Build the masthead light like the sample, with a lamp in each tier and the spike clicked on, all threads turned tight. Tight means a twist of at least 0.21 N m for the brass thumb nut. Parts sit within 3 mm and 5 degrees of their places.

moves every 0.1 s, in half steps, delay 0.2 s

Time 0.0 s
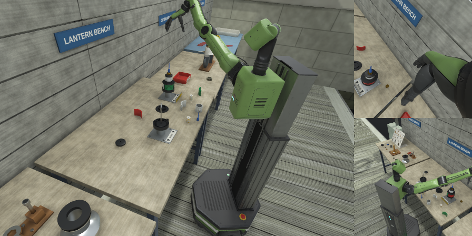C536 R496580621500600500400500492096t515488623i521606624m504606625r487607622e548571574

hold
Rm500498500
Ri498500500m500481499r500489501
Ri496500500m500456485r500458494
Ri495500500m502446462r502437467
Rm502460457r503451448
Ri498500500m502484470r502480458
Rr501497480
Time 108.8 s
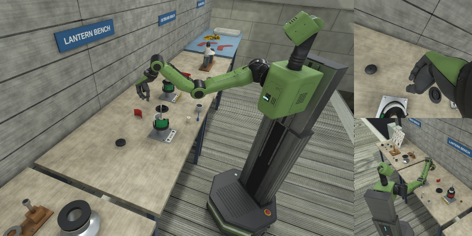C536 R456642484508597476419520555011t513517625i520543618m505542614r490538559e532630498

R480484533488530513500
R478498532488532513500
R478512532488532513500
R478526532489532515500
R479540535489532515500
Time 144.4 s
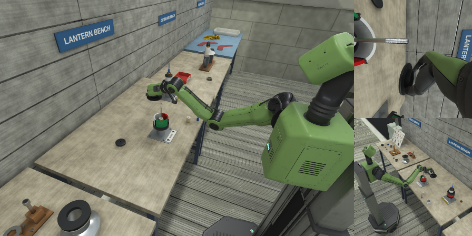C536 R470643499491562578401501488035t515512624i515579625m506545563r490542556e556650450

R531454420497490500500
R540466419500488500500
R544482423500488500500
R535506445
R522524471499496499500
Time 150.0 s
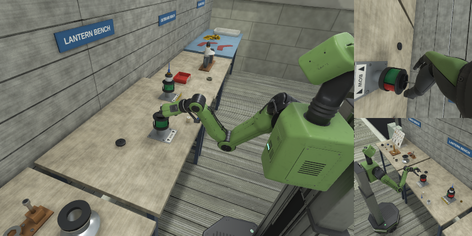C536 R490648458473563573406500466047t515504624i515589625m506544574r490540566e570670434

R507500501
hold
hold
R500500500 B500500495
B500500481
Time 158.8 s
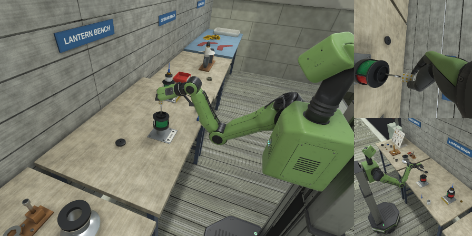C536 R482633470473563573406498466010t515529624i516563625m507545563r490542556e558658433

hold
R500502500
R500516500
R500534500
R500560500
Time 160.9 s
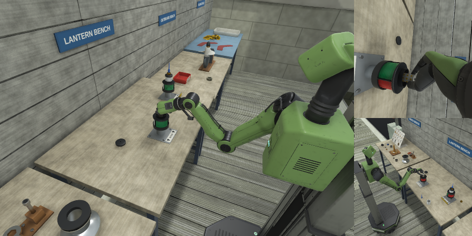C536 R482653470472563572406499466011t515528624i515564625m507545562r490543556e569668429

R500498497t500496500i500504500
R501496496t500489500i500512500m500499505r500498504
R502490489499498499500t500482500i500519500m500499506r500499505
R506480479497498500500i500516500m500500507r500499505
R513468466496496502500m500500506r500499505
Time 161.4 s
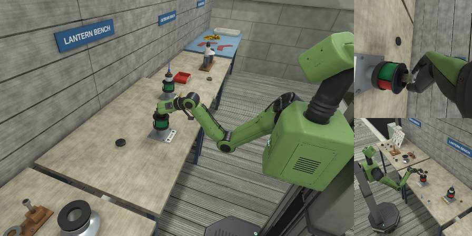C536 R482652469472564572406499465024t515520624i515574625m507544565r490542558e569668429

R524462462496496502500i500503500m500500505r500499504
R545474490494504497500r500499504
R565492525496516493500t500499500m500500502
R574506550494524492500
R574512561496528493500
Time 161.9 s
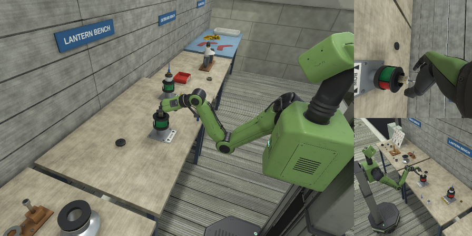C536 R489645463473566570406498466043t515507624i515586625m507544573r490541565e567667427

R573514563497530492500
R573514563498530493500
R570514568500532494500
R566518573500532494500
R561522576501532496500
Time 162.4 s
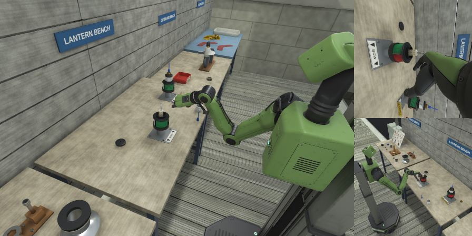C536 R508648478494570572401503489044t515507624i515586625m507544574r490540566e580667443

R554526577503530497500
R547532582504528498500
R540538584504526501500
R534542584504522501500
R533544582504520501500
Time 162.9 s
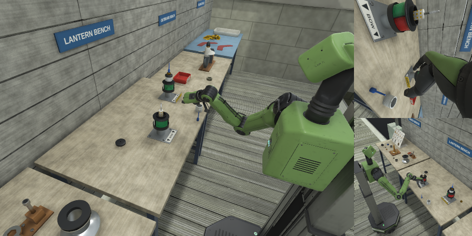C536 R525655498517568571402506518044t515507624i515586625m507544574r490540566e597663458

R535544582504518501500
R538542582506516503500
R542538581506516503500
R542532578506514503500
R538524562506510503500
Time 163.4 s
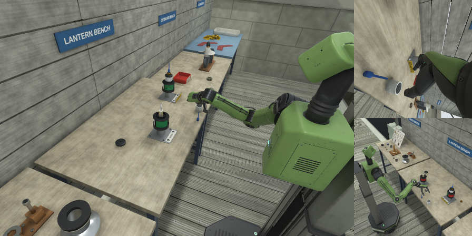C536 R536668523530566569408503538044t515507624i515586625m507544574r490540566e611657467

R530516544504508501500
R516506523
hold
hold
hold
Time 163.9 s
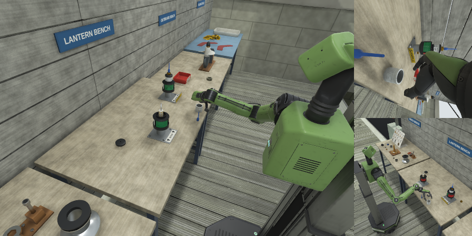C536 R544673536535564568411500545044t515507624i515586625m507544574r490540566e618652471

R501510499500498500500
R501524499500494500500t500505500i500495500m500500499r500500499
R500540497500490500500t500502500i500498500m499500500r500499500
R500546497500486500500t500504500i500496500r500500499
R501540499500488500500t500499500i500501500m500500501r500500501
R500526500499492501500t500499500
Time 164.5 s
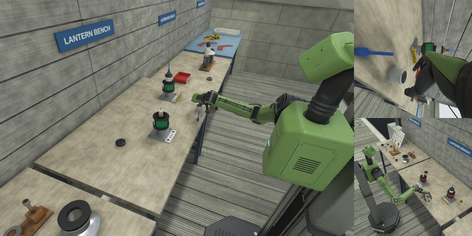C536 R544677536532564570409500541039t515509624i515583625m506544574r490540566e620653470

R499516499
R500510497500498500500
R499504499500498500500
R500500500
R500500500
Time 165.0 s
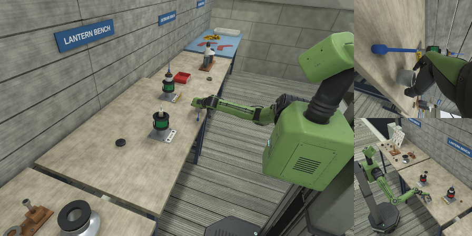C536 R544684536527564572406500535040t515509624i515584625m506544575r490540567e623654469

hold
Rt500504500i500496500
Rt500505500i500495500
R500502500i500495500
R500504500t500504500i500495500
R501504499500498500500t500504500i500495500
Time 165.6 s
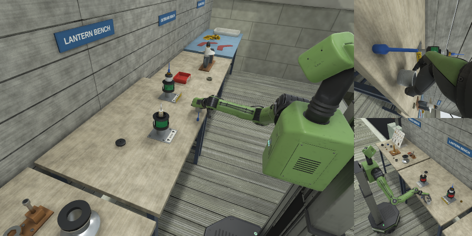C536 R544684536527564572406500535035t515512624i515580625m506544575r490540567e623654469

Ri500495500
Rt500499500i500499500
Rt501503500i501496500m500500499r500500499
Rt501508499i501492499m500500497r500500497
Rt501512498i501489498
Rm500500497r500500497
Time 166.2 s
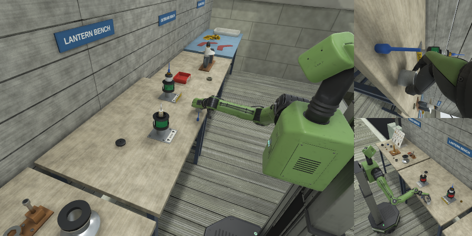C536 R544685535526564572406500534030t515515624i515575626m506544574r490540566e623654469

Rt501513499i501488498m500500497r500500497
Rm500500497r500500497
Rm500500497r500500497
Rm500500497r500500497
R500498500
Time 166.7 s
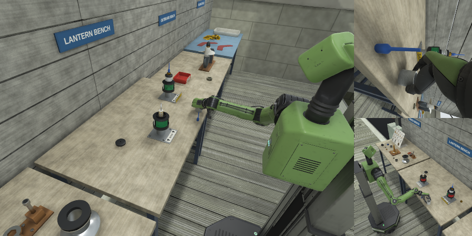C536 R544685535526564572406500534028t515516625i515575625m506544569r490540561e623654469

R500486500500502500500m500500497r500501497
R497472500503502500500
R490456493506502500500m500500497
R480446484t500512498m500501498r500501499
R458446466501496499500
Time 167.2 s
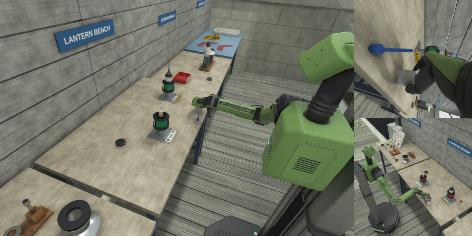C536 R543681535527563573406499535028t515517625i515575625m506544565r490541557e623653469

R437448450497492497500
R427450440494490497500
R426454439493486499500
R427456437493484499500
R428456436493482499500
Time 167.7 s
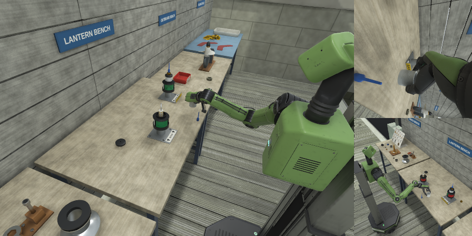C536 R531668525524564573405501531028t515517624i515575625m506545563r490542556e610657467

R428454433494480500500
R430452435496480502500
R434448436496480502500
R438446434497478500500
R440444433499476501500
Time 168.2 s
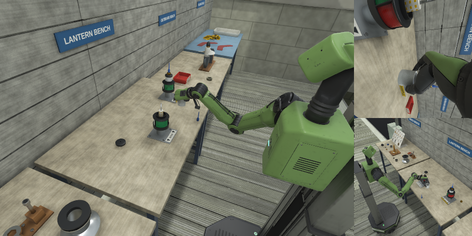C536 R509655506510568572401503512028t515517624i515575625m506545563r490542556e588661458

R444442431499476501500
R448440430501476501500
R449440428503474503500
R452440425503474503500
R455444425504472504500
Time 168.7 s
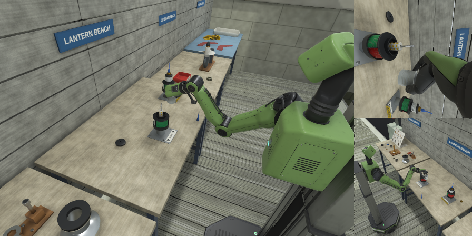C536 R495641490495568573400502492028t515517624i515575625m506545563r490542556e568658448

R461466428507474504500
R469498436506476503500
R482548461503486503500
R492584488
R499584499
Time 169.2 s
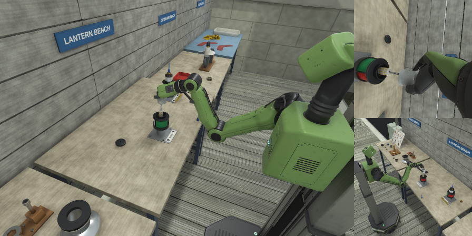C536 R483630471476564572405500468028t515517624i515575625m506545563r490542556e556655435

R500562500
R500532497500500500500
R500510497
hold
hold
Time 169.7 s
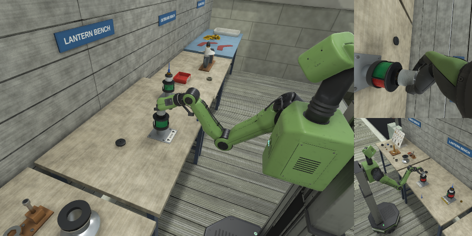C536 R482647469473564572406500466028t515517624i515575625m506545563r490542556e565665430

R500500500
R500504500
R499508501
R499510501
R500510500
R501510499
R500508500
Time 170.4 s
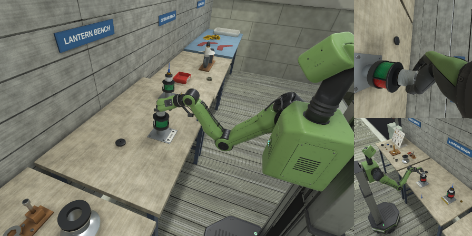C536 R481649470473564572406500466028t515517624i515575625m506545563r490542556e566665430

R500504500
hold
hold
R501504499
R501508499499500499500
R500508500
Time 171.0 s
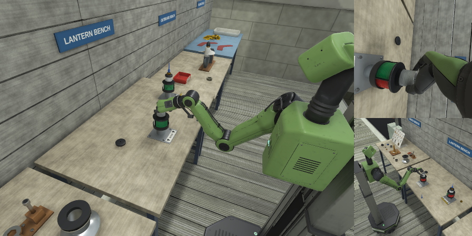C536 R482651470474564572406500466028t515517624i515575625m506545563r490542556e567666430

R500506500
R500504500
R500502500
hold
hold
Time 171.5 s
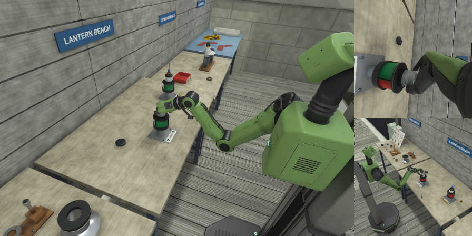C536 R482652469474565572406500466028t515517624i515575625m506545563r490542556e567667430

R501500499t501506499i501494499
Rt501500500i500499500
Rt500499500i500502500
R500498497t500498500i500503500
Rt500496500i500504500
R501496496t500493500i500507500m500499503r500499502
R502490489500498500500t500489500i500512500m500499507r500499505
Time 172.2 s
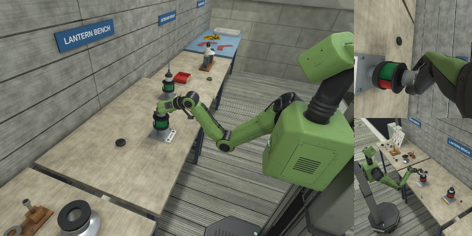C536 R482652469474565571406500466032t515514624i515578625m506545563r490542556e568667430

R505482480499498501500m500498507r500499507
R512470467496496502500t500495500m500500506r500499506
R513462457496494502500m500500505r500499505
R490472447496490502500
R463492443493486502500
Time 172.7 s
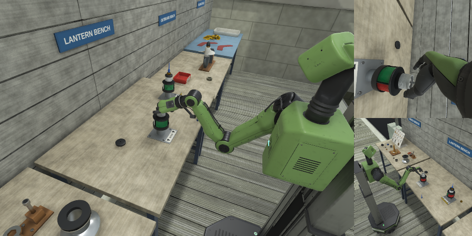C536 R483648465472566570407499464048t515503624i515590625m506543571r490541563e566667427

R436514451496486502500
R421528467497488503500
R416536479500490503500
R415542489501492501500
R415548497504494501500
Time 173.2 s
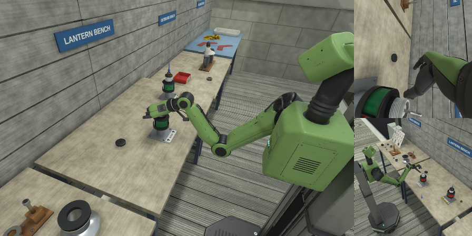C536 R469649452463568563412495453049t515503625i515590625m506543574r490540566e559664418

R418552506504494501500
R424558514507496501500
R430562522507498501500
R437568529507500501500
R446568532507500501500
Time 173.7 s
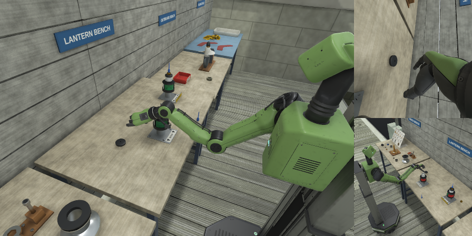C536 R447663453459565564414497448049t515503625i515590625m506543574r490540566e552657418

R461560527507500501500
R477546519506500500500
R490524510
R497506503501500501500
R500500500
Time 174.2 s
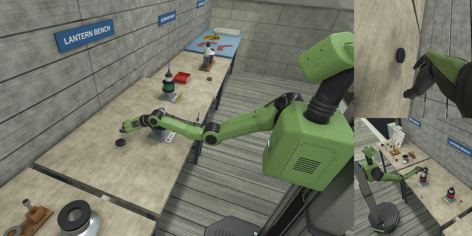C536 R437677460459562567414500448049t515503625i515590625m506543574r490540566e546649422

hold
B500500501
B500500510
B500500525
R497500497 B500500535
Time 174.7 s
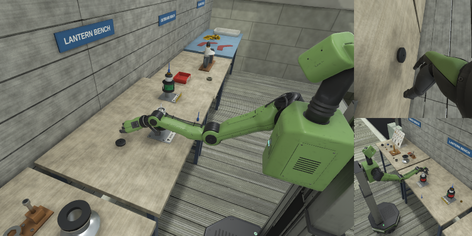C536 R436678460459561568414500448049t515503625i515590625m506543574r490540566e545649422

B500500530
R500500500 B500500515
R504500504
hold
hold
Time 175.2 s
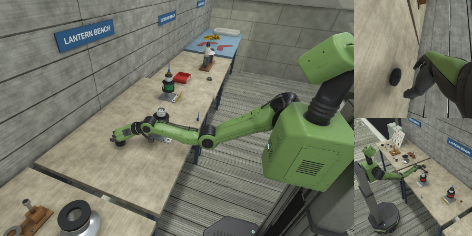C536 R427678444453561564420500441049t515503625i515590625m506543574r490540566e540649416

hold
hold
hold
hold
hold
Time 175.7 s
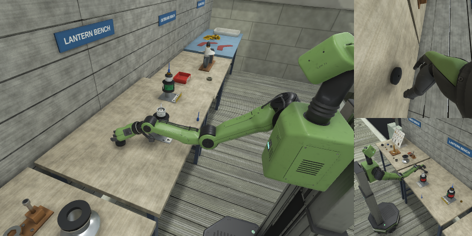C536 R428678444453561564419500441049t515503625i515590625m506543574r490540566e540649416

R500500500
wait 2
R500510500t500502500i500498500
R500522500t500507500i500493500m500500499r500500499
R500538500t500502500i500498500m500500501r500501500
R500548500t500507500i500493500m500500499r500501499
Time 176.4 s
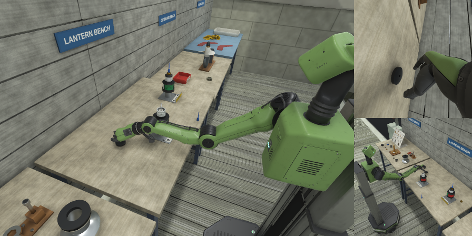C536 R428680445453561564419500441047t515504625i515589625m506543574r490540566e540649416

R500540500t500498500i500503500m500500501r500500501
R499524499i500503500
R499514499
R501510499
R501506499
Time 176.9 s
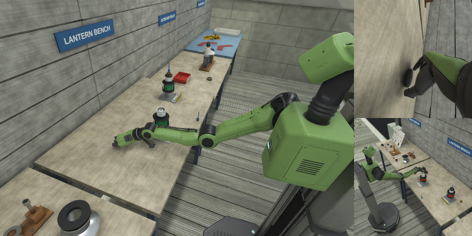C536 R428689445453561564419500441045t515506625i515588626m506543574r490540566e540648417

hold
hold
R499500499t500503500i500496500
R497502500t500504500
Ri500496500
R500502500t500503500i500495500
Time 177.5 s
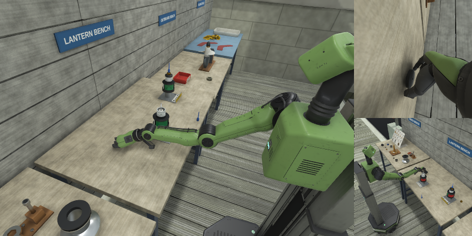C536 R428690445453561564419500441043t515507625i515586626m506543575r490540566e540648417

R500502500t500503500
Rt500503500i500495500
Rt500503500i500495500
Rt501503500i500499500
Ri500497500m500500499
Rt501508499i501491499m500500497r500500498
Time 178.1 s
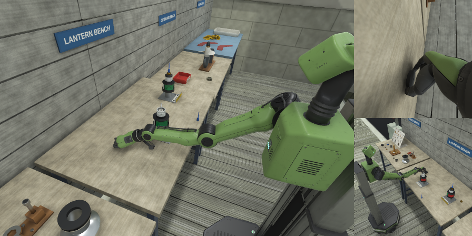C536 R428691445453561564419500441035t515511625i515579626m506543575r490540566e539648417

Rt500513499i501485498r500500497
Rt500514499m500500497r500500497
Rt500516498i501485497m500500497r500500497
Rm500500497r500500497
R500496500t501516498i502485498m500500497r500500497
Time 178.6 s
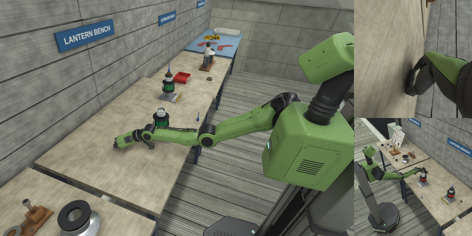C536 R428691445454561564419500441033t515512625i515577625m506543571r490540563e539648417

R500486500m500500497r500500497
R501474501
R503458506500502500500m500500497r500501497
R506446514
R514432532500506500500
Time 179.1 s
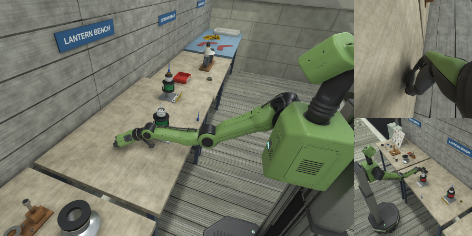C536 R428688445453561564419500441033t515513624i515577625m506544567r490540559e540648417

R521422547499510499500m500501498r500501499
R530418553499510499500
R537420551500510500500
R544424547500512500500r500501499
R552424543499512499500
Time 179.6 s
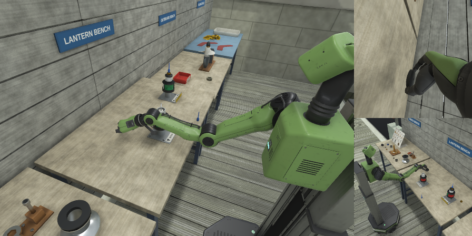C536 R433669454458562566416500446033t515513624i515577625m506544563r490542556e542650420

R561428540499512499500
R565432536500512500500
R570438533500512500500
R576442527501512499500
R583446523501512499500
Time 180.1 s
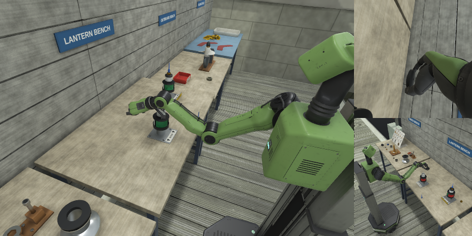C536 R446651464464563569411500454033t515513624i515577625m506545563r490543555e546652427

R588452517500512500500
R591458511500512500500
R588466505503512500500
R571488503
R547508500500506500500
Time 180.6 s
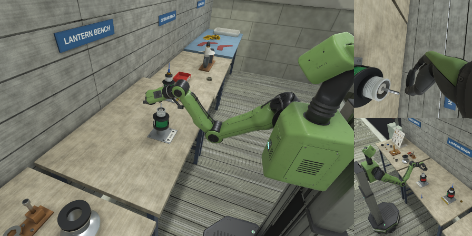C536 R468637469472562573407500464033t515513624i515577625m506545563r490543555e553656435

R523510502
hold
hold
hold
R500502500
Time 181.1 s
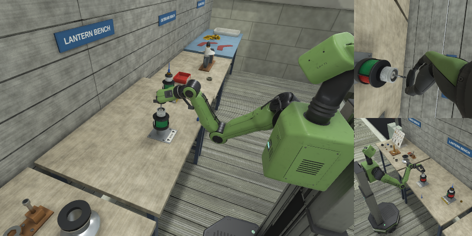C536 R482635469475561575405499469033t515513624i515577625m506545563r490543555e559660437

R500504500497502497500
R499508501494504495500
R499508501
R500510500
R500510500
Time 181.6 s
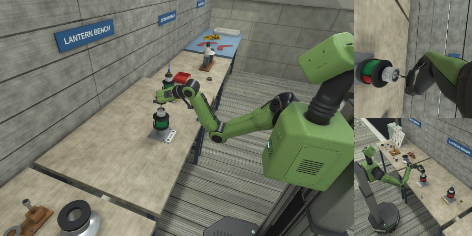C536 R482636470478564574404501471033t515513624i515577625m506545563r490543555e558659438

R500508500500500500500
hold
hold
hold
hold
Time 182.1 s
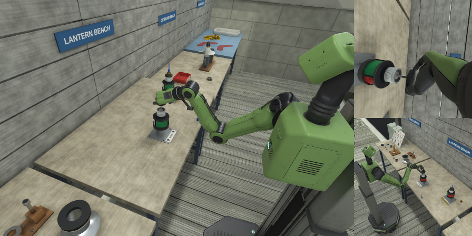C536 R482638470478564574404501471033t515513624i515578626m506545563r490543555e559660437

R500516500500498497500
R500530500500498494500
R500536500500498494500
R500534500
R501528499
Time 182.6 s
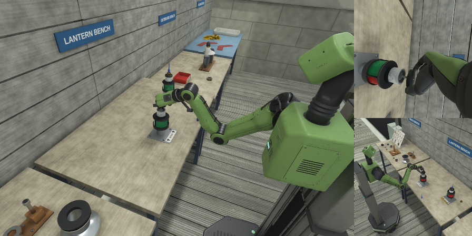C536 R482642470480565573405504470033t515513624i515578626m506545563r490543555e560661437

R501518499
R500512500
hold
R500504500
R500504500
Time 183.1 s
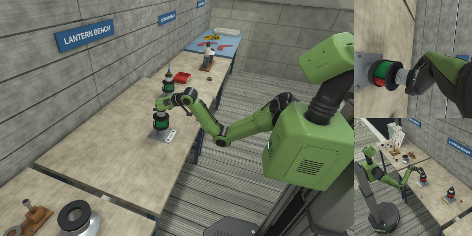C536 R482648470479565573405504470033t515513624i515578626m506545563r490543555e564664436

hold
hold
R500500500500500500500
hold
hold
hold
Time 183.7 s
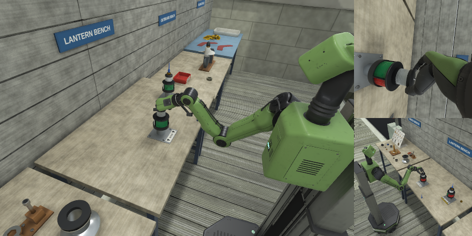C536 R482648470479565573405503470033t515513624i515578626m506545563r490543555e564664436

R500500500
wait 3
Rt502515498
R500502500t501507499i501493499
Rt500499500i500501500
R501502499t500499500i500502500
Rt500497500i500503500
R500498497t500496500i500503500
R500496494499500499500t500492500i500509500m500499503r500499503
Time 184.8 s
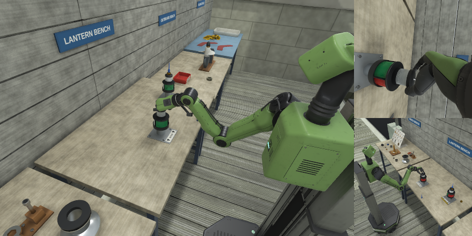C536 R482648469479565573405504470036t515511624i515580625m506545563r490543555e564665436

R502488489499498499500t500495500i500507500m500500506r500499505
R504482481m500500506r500499505
R507470469497496500500m500500506r500499506
R510458460494496503500m500499505r500499505
R495440465492498509500m500500504r500499504
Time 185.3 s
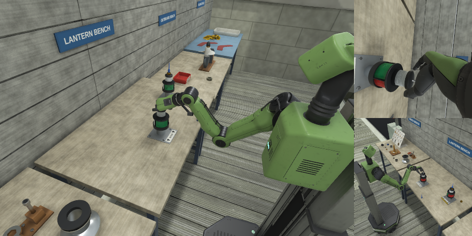C536 R482646467479566572405504468047t515505624i515588625m506544568r490542560e563664435

R477428478488502516500
R460424493485508519500r500500501
R451424506485510522500r500500501
R449422510484510523500
R454424512484510523500
